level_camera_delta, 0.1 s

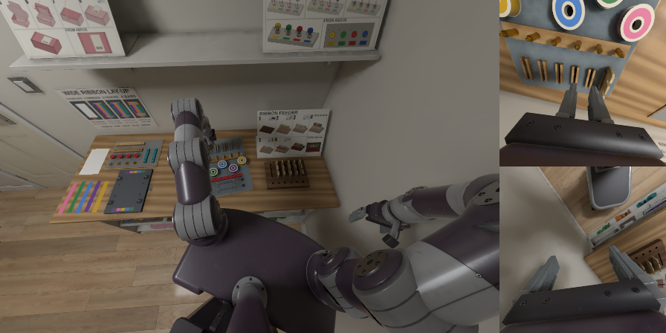R 418 611 129, 0 100 0, -93 0 36, 94. L -239 795 638, -4 97 24, -98 1 -20, 24. Base. Head 21 59. Camera 919, 0 86 51, 100 0 0

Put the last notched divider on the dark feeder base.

R500500500 L450500518508498503500 B500500500
